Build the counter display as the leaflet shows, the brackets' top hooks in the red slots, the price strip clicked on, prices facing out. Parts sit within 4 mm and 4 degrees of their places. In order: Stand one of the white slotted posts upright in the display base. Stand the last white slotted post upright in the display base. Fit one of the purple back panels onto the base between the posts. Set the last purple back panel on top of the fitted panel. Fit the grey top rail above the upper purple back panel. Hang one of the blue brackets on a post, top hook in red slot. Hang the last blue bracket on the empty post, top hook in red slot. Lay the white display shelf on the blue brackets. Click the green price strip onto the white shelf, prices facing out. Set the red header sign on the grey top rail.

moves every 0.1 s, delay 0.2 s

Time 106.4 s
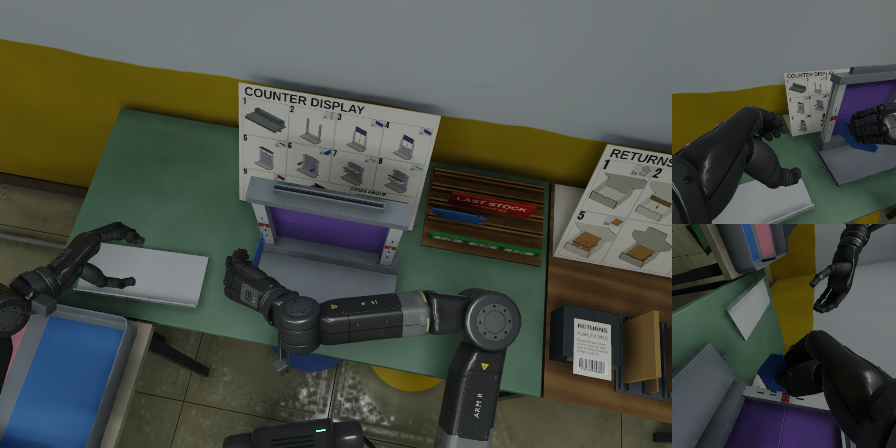C568 R463749323500575566401491510000t515541623i519553624m503554626r488563622l473565610e565718293 L411733323565575510487524404061t515491624i521416625m504415625r488415622l472413609e355736227

hold
R502499499500500501500
hold
hold
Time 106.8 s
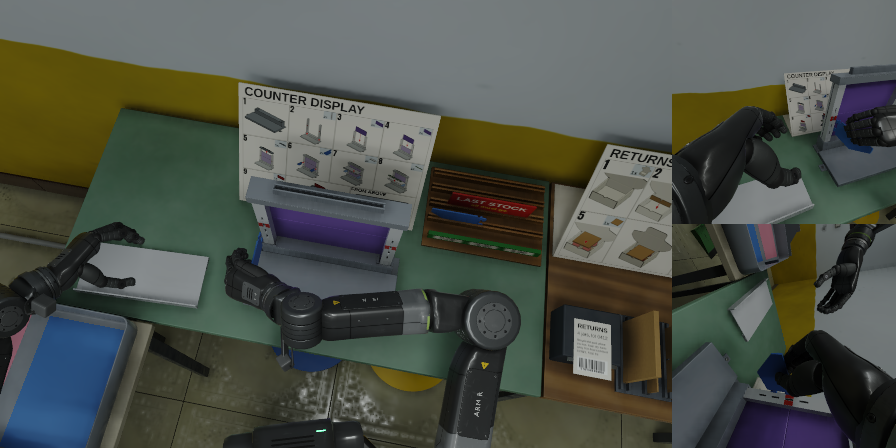C568 R463750324499575566401491509000t515541623i519553624m503554626r488563622l473565610e566719293 L411732323566575510487524404061t515491624i521416625m504415625r488415622l472413609e355736227

hold
hold
hold
R502499500
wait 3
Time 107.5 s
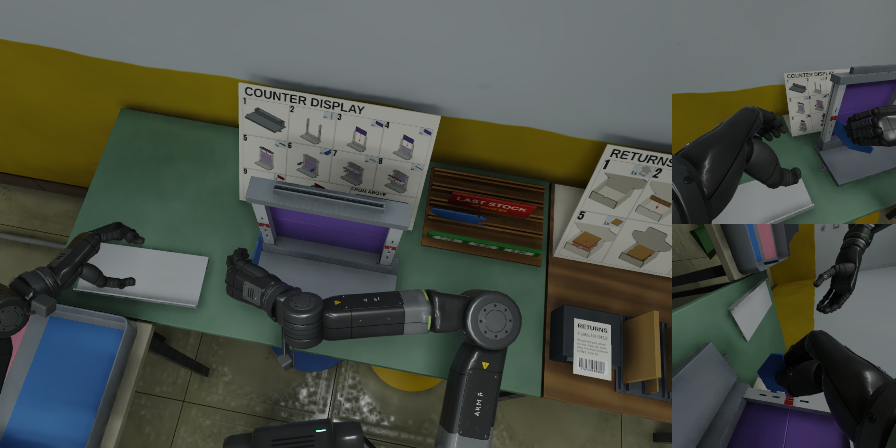C568 R463750324498575566401490509000t515541623i519553624m503554626r488563622l473565610e567720293 L411733323566575510487524404061t515491624i521416625m504415625r488415622l472413609e355736227

R501499503500500499500
R502499507500501499500
R503499508
R503499508
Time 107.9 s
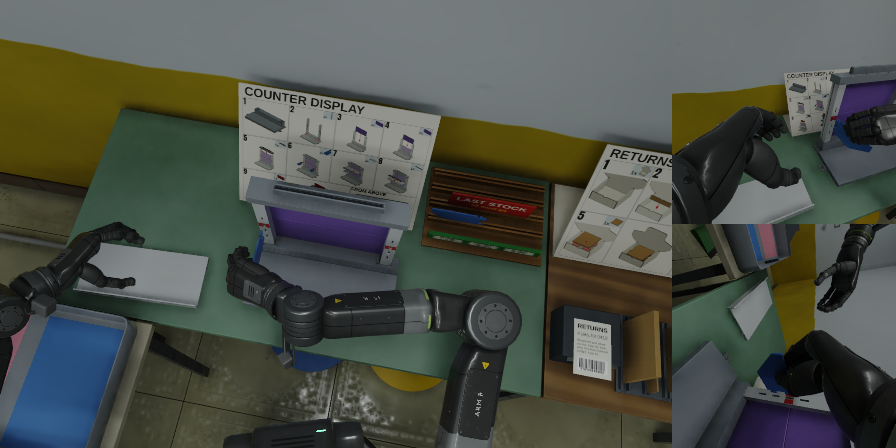C568 R464750325499575566401491509000t515541623i519553624m503554626r488563622l473565610e566720293 L411733323566575510487524404061t515491624i521416625m504415625r488415622l472413609e355736227

R503498507
R502498506
R502498505
R502499505
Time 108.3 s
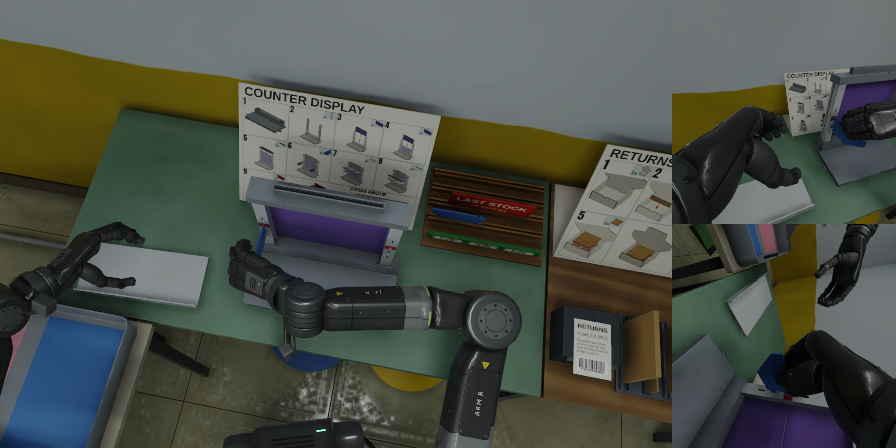C568 R464750329500575566401491510000t515541623i519553624m503554626r488563622l473565610e567720293 L411733323566575510487524404061t515491624i521416625m504415625r488415622l472413609e355736227

R502500503
R501501501
R501501500
R501502499
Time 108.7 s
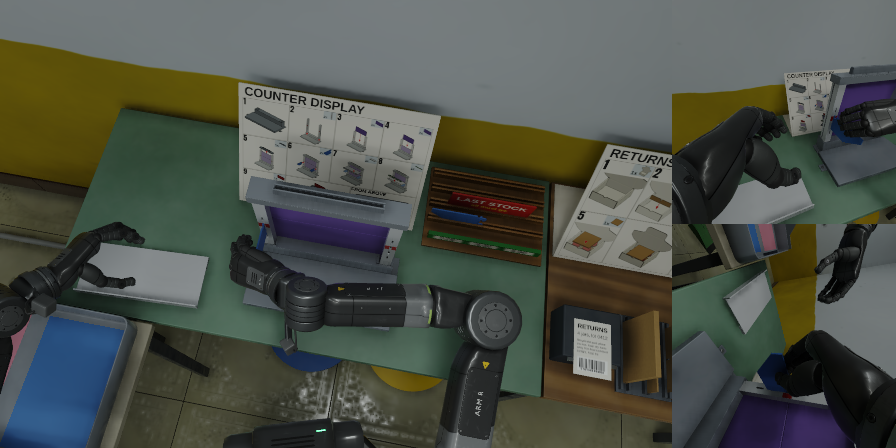C568 R465750331500575566401491510000t515541623i519553624m503554626r488563622l473565610e567721293 L411733323566575510487524404061t515491624i521416625m504415625r488415622l472413609e355736227

R501504499
R501505499
hold
R501500499
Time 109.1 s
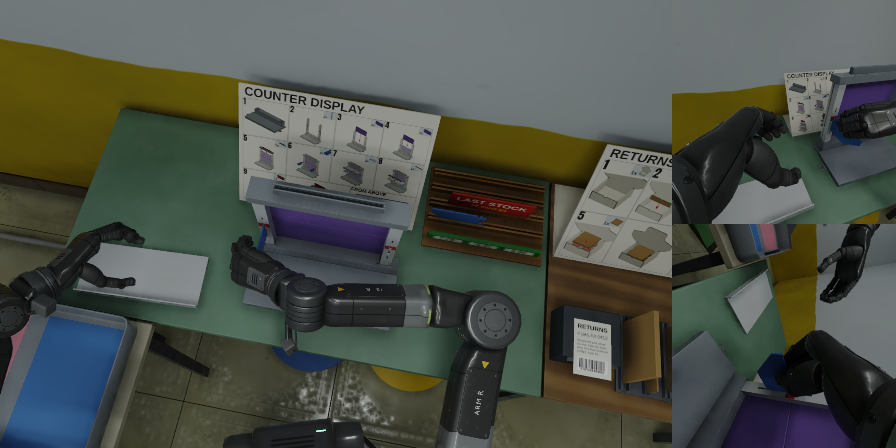C568 R465752331500575566401491510000t515541623i519553624m503554626r488563622l473565610e567722294 L411733323566575510487524404061t515491624i521416625m504415625r488415622l472413609e355736227

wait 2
Rt500501500i501499500m501500500
Rt501500500i500499500m500499500
Rt500499500i500501500m500501500r500501500l500501500
Rt500499500i499501500m500502500r500502500l500502500
Rt500499500i500502500m500503500r500503500l500503500
Rt500498500i500503500m500503500r500504500l500504500
Rt500493500i500508500m500508500r500506500l500505500
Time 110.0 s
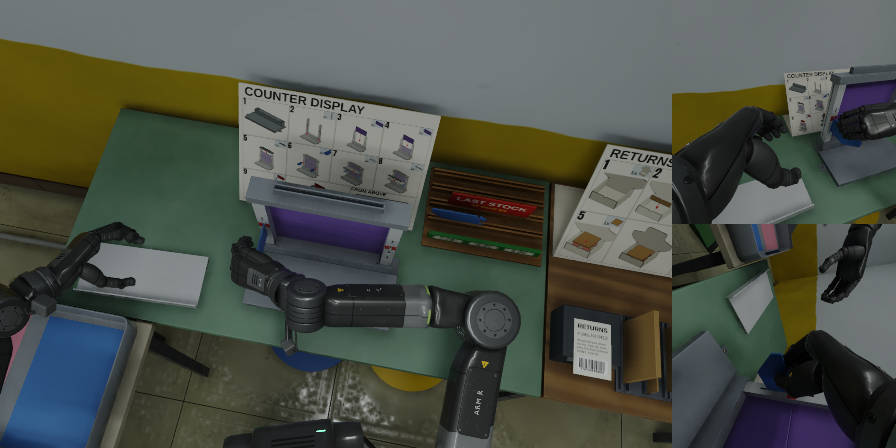C568 R465753331500575566401491510002t515539624i519555624m504556626r488564622l473566610e567722294 L411733323566575510487524404061t515491624i521416625m504415625r488415622l472413609e355736227

Rt500493500i501507500r500503500l500503500
Ri501504501r500499500l500499500
Ri501501501r500496500l500497500
Rt500498500m500500499r500496500l500496500
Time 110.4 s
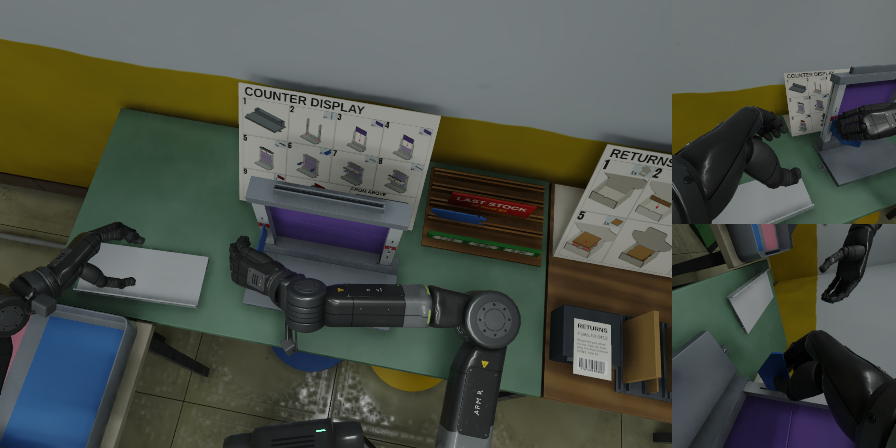C568 R465753331500575566401491510016t515532624i520563625m504564626r488569622l473571610e567722294 L411733323566575510487524404061t515491624i521416625m504415625r488415622l472413609e355736227

hold
hold
hold
R501489499
